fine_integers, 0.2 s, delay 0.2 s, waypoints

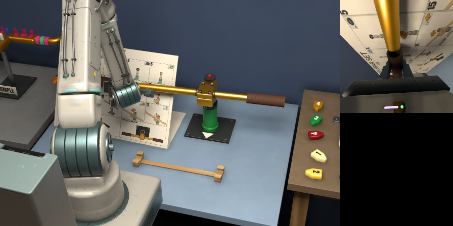R 537 168 969, 71 55 -43, -50 -3 -87, 29. Base. Camera -589 -468 1860, 72 29 -63, 32 -94 -6
53659,16785,96950,-16868,11428,-3980,2940,0,0,0

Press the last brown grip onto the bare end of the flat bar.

53293,15390,97150,-16863,11422,-3981,0,30,0,-1
